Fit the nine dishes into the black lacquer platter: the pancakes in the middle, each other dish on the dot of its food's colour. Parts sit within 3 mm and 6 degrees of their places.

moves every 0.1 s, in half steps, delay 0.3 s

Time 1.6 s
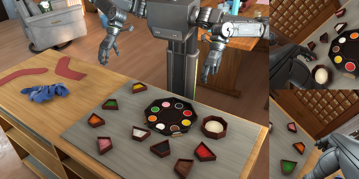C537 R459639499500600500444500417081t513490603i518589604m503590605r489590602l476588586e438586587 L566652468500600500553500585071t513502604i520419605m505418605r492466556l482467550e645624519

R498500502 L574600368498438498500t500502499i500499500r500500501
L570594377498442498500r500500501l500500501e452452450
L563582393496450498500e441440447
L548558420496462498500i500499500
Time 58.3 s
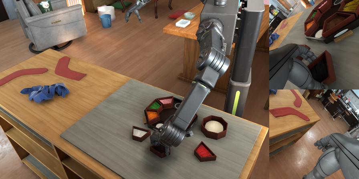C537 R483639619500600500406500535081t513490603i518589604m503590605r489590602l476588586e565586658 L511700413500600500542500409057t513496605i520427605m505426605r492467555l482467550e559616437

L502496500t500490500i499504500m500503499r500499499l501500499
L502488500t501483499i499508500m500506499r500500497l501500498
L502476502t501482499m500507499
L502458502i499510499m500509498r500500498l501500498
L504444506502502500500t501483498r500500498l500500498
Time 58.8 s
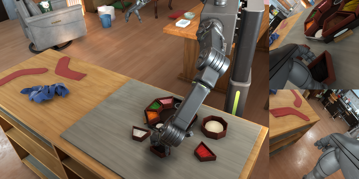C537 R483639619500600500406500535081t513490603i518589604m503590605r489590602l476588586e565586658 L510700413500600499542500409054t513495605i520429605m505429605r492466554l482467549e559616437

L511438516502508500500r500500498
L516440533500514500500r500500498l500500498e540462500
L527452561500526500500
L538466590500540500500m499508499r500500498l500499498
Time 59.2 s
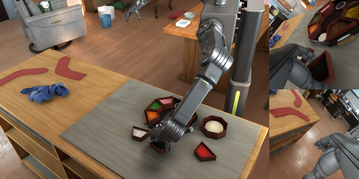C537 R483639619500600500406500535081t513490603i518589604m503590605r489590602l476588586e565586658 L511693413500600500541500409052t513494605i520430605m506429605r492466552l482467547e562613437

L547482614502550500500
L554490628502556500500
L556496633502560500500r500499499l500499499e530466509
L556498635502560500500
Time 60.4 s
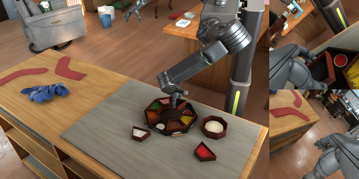C537 R483639619500600500406500535081t513490603i518589604m503590605r489590602l476588586e565586658 L533685471500600499455499411052t513494605i520430606m505429605r492465547l482465543e575594440

L511504520
L504502508
hold
L502498502502500500500
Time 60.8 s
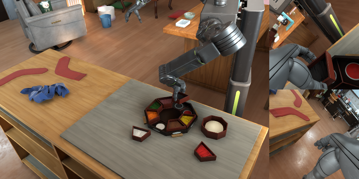C537 R483639619500600500406500535081t513490603i518589604m503590605r489590602l476588586e565586658 L537687482500600499440499420052t512494605i520430606m505429605r491464547l481465543e571595440

hold
hold
L502504500
L502512500498498498500
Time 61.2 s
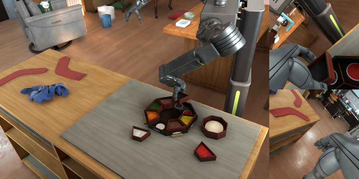C537 R483639619500600500406500535081t513490603i518589604m503590605r489590602l476588586e565586658 L537687483500600500440500420052t512494605i520430606m505429605r491464547l481465543e570596440

L502524498
L504532500
L504530500
L504524502
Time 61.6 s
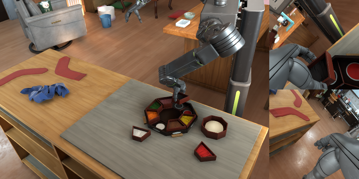C537 R483639619500600500406500535081t513490603i518589604m503590605r489590602l476588586e565586658 L537689482501600500440500420052t512494605i520430606m505429605r491464547l481465543e570596440

L504518504
L506516504
L504514504
L504514502t501487499i500507499m500506499
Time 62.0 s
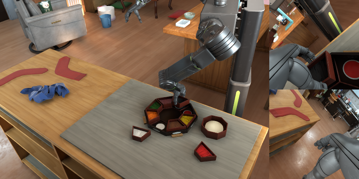C537 R483639619500600500406500535081t513490603i518589604m503590605r489590602l476588586e565586658 L538694482501600500440501420052t512494605i520430606m505429605r491464547l481465543e567599439

L502512502t500495500i500502500m500502500
L502508502t499500500i500499500m500499500
Lt500501500i500498500m500498500
Lt500501500i500498500m500498500
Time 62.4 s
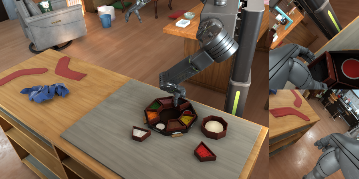C537 R483639619500600500406500535081t513490603i518589604m503590605r489590602l476588586e565586658 L538697483501600500440500420053t513495605i520430605m505430605r491464547l481465543e565600439

Lt500502500i500497500m500497500
Lt500505500i500494500m500493500r500501501l500500501
Lt500505500i500494500
Lt500502500r500500504l500501503
Li500498500r500501504l501502504
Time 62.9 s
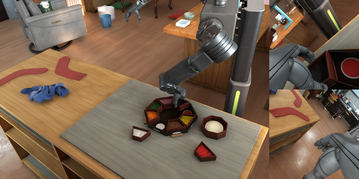C537 R483639619500600500406500535081t513490603i518589604m503590605r489590602l476588586e565586658 L538698483501600500440500420058t512497604i520427606m505427605r491464547l481465543e564601439

L502492500r500501506l501501505
L502482500
L502468500r500500504
L502456500r500500502l500500501
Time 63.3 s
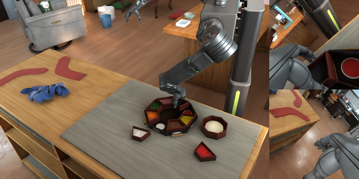C537 R483639619500600500406500535081t513490603i518589604m503590605r489590602l476588586e565586658 L538698483501600500440500420067t512501604i520421606m505421605r491465550l481466545e564601439

L506448490500502500500l500500501
L509446472500506500500e542474506
L513456439500510500500
L518470407500516500500
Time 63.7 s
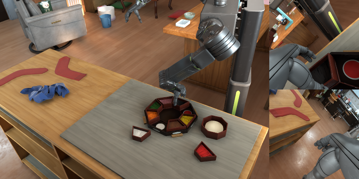C537 R483639619500600500406500535081t513490603i518589604m503590605r489590602l476588586e565586658 L538693483501600500440500420067t512501604i520421606m505421605r491466555l482467549e567598439

L522484379500520500500e519466515
L526494363500524500500e489454523
L527498355500526500500e461448528
L527498351498526500500e449458524
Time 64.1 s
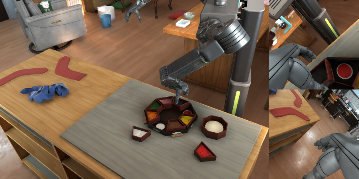C537 R483639619500600500406500535081t513490603i518589604m503590605r489590602l476588586e565586658 L539685474501600500436500423067t512501604i520421606m505421605r491466555l482467549e574593441

L527500351498526500500e441474521
L527502349498526500500e439492513
L527506349498528500500e438510505
L527510351498528500500e440528497
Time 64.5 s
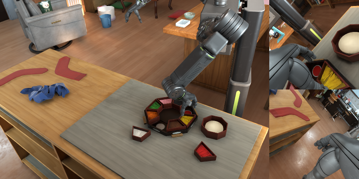C537 R483639619500600500406500535081t513490603i518589604m503590605r489590602l476588586e565586658 L544685449500600501426501433067t512501604i520421606m505421605r491466555l482467549e571585445

L526516365496524500500e451542490
L525518385496520500500e457548488
L518516419496516500500e469540489
L512514449e482528493
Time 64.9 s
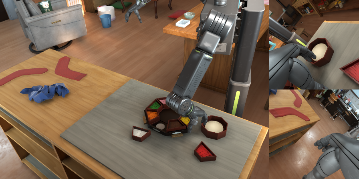C537 R483639619500600500406500535081t513490603i518589604m503590605r489590602l476588586e565586658 L548686423500600501416501445067t512501604i520421606m505421605r491466555l482467549e561586446

L507510476e490518494
L506504492498502500500
L504500498
hold
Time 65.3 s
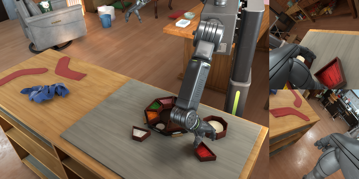C537 R483639619500600500406500535081t513490603i518589604m503590605r489590602l476588586e565586658 L551688407500600501411500454067t512501604i520421606m505421605r491466555l482467549e555593444

hold
L502514502
L502528502500502500500
L502542502
L502546500t500497500i500502500m500503500l501501501
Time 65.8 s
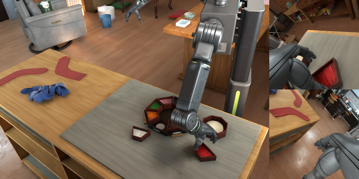C537 R483639619500600500406500535081t513490603i518589604m503590605r489590602l476588586e565586658 L552689405500600500411500455067t512501604i520421606m505421605r491466555l482467549e555594443

L502542502500502502500t500495500i500504500m500505500
L502530502
L502516502t500495500i500504500m500505500
Lt500495500i500504500m500505500
